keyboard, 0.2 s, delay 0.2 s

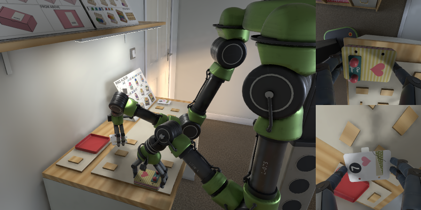R -196 602 949, 0 100 -1, 37 -1 -93, 98, tips 0 -58 146, 12 57 147, -12 57 147. L -26 600 650, 0 100 0, -94 0 33, 97, tips 0 58 146, 12 -57 147, -12 -57 147. Base. Camera 1515, 1 40 92, 100 -1 0

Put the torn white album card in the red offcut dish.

R> a40 f5 w15 x15 L> x14
